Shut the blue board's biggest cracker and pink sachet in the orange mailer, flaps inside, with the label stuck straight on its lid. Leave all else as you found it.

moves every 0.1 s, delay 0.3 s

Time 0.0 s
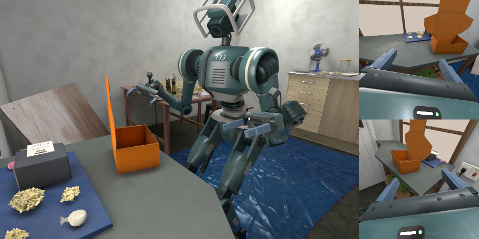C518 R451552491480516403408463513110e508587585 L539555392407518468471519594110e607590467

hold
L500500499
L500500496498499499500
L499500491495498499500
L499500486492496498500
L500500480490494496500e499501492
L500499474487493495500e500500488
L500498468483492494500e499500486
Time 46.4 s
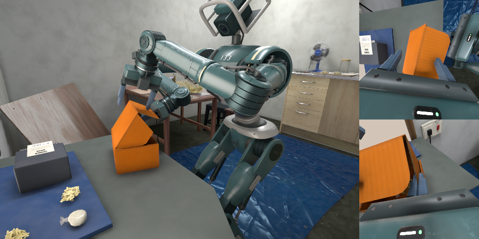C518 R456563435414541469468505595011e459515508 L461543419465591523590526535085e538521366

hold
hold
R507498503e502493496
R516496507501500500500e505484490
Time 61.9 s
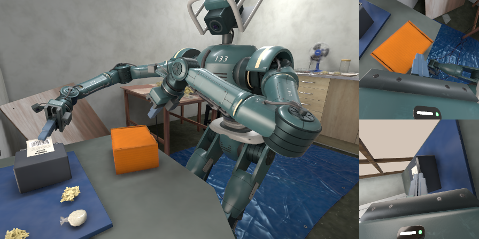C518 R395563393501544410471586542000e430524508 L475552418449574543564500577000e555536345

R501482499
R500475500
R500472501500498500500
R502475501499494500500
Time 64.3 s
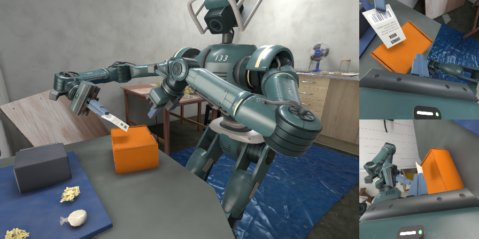C518 R444547410581541459451586489000e430523501 L475552418449574543564500577000e555536346

R518504507502492501500
R509502504
R503501501
hold
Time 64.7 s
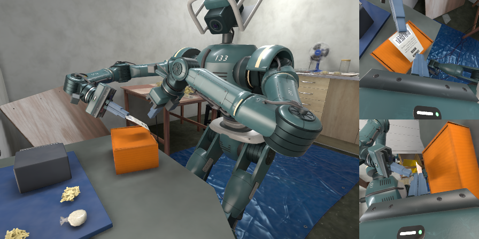C518 R458550416587545479451585482000e430522500 L475552418449574543564500577000e555536345

hold
R498503499 L498503500
R496506498 L496506501
R492512497 L492510501
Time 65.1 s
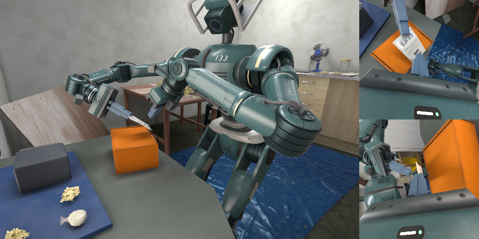C518 R459550416587545480452586481000e430522500 L475552418449574543564500577000e555536345

R490516496 L489513501
R489518495 L488515502
R489518495 L487516502
R491517497 L487516502
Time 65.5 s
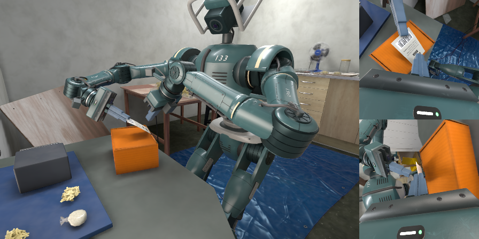C518 R456555415587545480452586481000e431524498 L472556419449575543564500577000e553538347

R494515498 L487516501
R497510498 L490515501
R499506499 L493514500
L496512499
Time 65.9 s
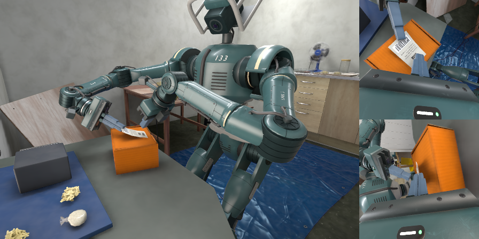C518 R452562413587545480452586481000e432528494 L466563420449575543564500577000e550542349

L498510499
L499507500
R500500500 L499507500
hold
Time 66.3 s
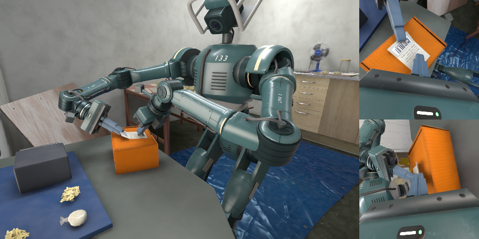C518 R452563413587545480452586481000e432529493 L464567420448574543564500577000e550544350

L499507500
hold
hold
R500500500500499500510
